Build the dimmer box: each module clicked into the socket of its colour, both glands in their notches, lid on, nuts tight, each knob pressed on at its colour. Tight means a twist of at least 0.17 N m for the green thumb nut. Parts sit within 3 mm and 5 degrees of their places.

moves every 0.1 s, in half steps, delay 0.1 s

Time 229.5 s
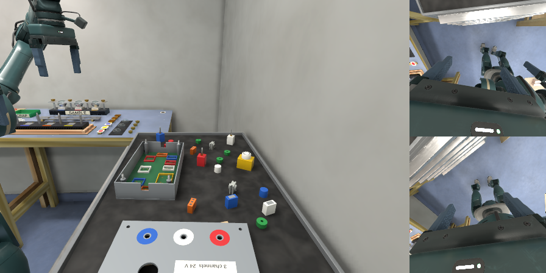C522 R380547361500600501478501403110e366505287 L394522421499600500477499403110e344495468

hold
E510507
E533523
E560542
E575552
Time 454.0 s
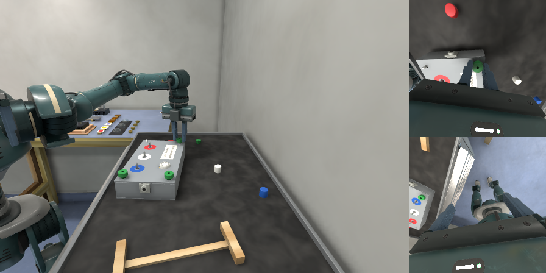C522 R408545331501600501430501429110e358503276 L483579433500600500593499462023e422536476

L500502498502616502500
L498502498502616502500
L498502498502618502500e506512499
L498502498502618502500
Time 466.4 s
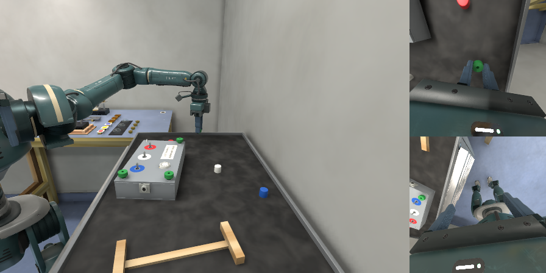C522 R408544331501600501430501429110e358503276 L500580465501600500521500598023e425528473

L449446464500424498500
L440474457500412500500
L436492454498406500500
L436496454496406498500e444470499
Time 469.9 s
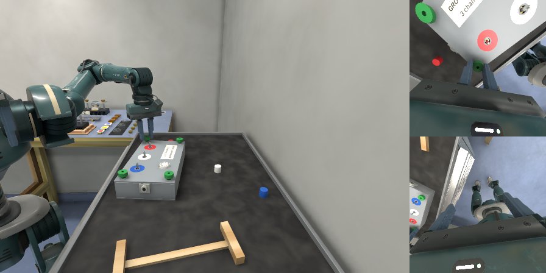C522 R407545331501600501430501429110e358503276 L452579433501600500418500443023e390526477

hold
L500506498500524502500e511530511
L500506498500550502500e518550517
L500506498500580502500
L500506498502602502500e515542511
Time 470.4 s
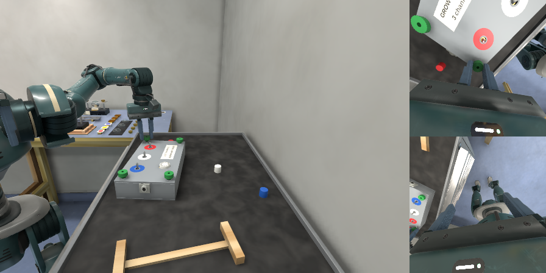C522 R407544331501600501430501429110e358503276 L452579433500600500407500464023e392531478

L500506498502614502500
L500506498500618502500
L500506498500618500500
L498506498500616502500
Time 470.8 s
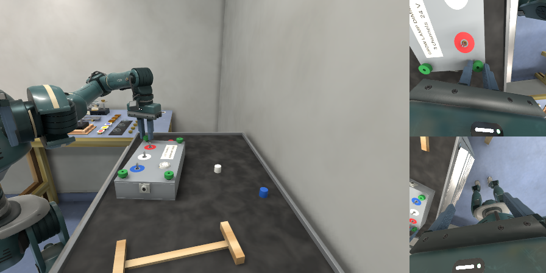C522 R407544331501600501430501429110e358503276 L452579433501600500409501541023e395538480

L498506498500616502500
L498506498500618502500e514534503
L498506498502618502500
L498506498502618502500
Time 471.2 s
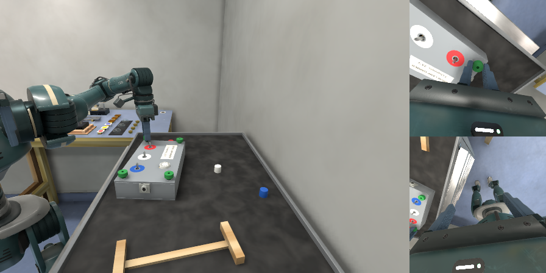C522 R408544331501600501430501429110e358503276 L452579433501600500469500595023e397544481

L498506498500618502500e500502500
L498506498500618502500
L498506498502616502500e496500502
L498506500502616502500e496494500
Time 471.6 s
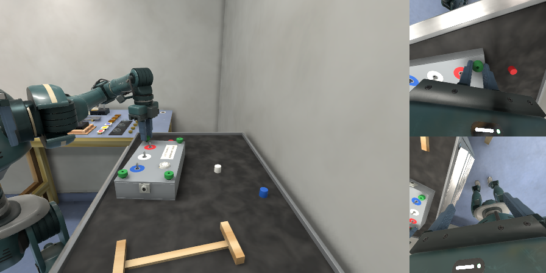C522 R407544331501600501430501429110e358503276 L452579433501600499540500592023e398546481

L498506500502618502500
L498506500502618500500e500500498
L498506500502618500500e498502500
L498506500502616500500e498502500
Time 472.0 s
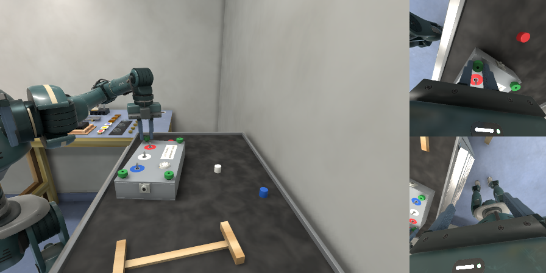C522 R407545331501600501430501429110e358503276 L452579433500600499597500523023e398547481

L498506500502616500500e496492498
L498506500502618500500
L500506500502618500500e498500500
L500506500502618500500
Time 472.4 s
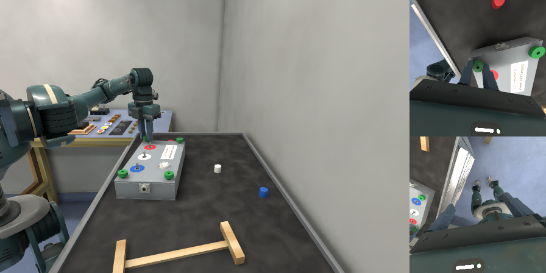C522 R407545331501600501430501429110e358503276 L452579433500600500583499444023e398546481

L500506500502616500500e500504500
L500506500502616502500e496492500
L500506500500616502500
L500506500502614502500
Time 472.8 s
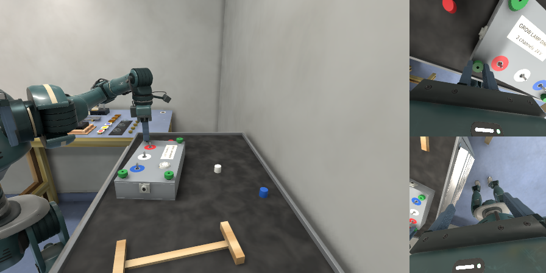C522 R407545331501600501430501429110e358503276 L452579433501600500515500401023e398546481

L500506498502596502500
L500506498500570502500
L500506498500538500500
L500506498500516500500
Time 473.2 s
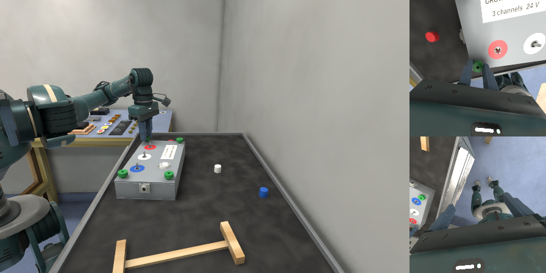C522 R407544331501600501430501429110e358503276 L452579433500600500457500410023e399549481

hold
hold
L502500500500500500500
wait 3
L500500500
hold
hold
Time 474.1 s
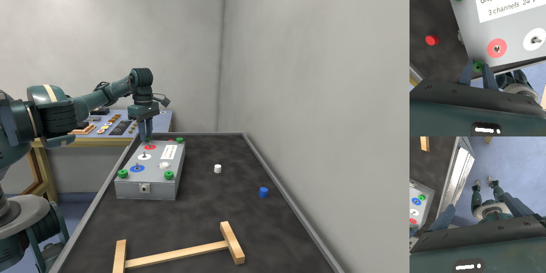C522 R408544331501600501430501429110e358503276 L452579433501600500454500411023e399549481

hold
L500500500500496500510
L500502500500478500506
L500504498500454500500
L500504498500422500500
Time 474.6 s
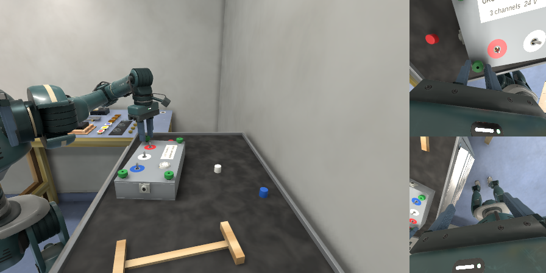C522 R408544331501600501430501429110e358503276 L452579433501600500459500409029e399549481

L500502500500400500500
L500500500498388500500e488470497
L500498500498386500500
L500498500498386500500
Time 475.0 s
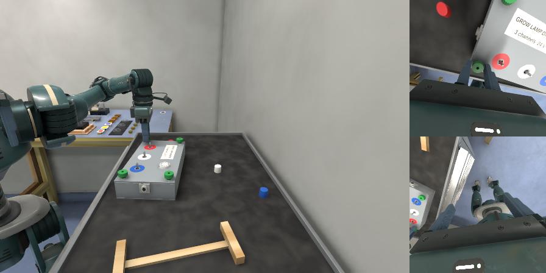C522 R408545331501600501430501429110e358503276 L452580433500600500523500403029e396543481

L500500500500386498500
L500500500500386498500e488470495
L500500500498386500500
L500498500498386500500e496484496
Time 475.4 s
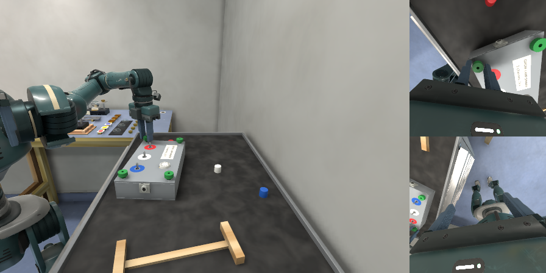C522 R408544331501600501430501429110e358503276 L452580433500600500587500451029e394536480

L500500500500386500500e496494500
L500500500500386498500e500504500
L500500500498386498500e496502500
L500498502498386498500e498504500
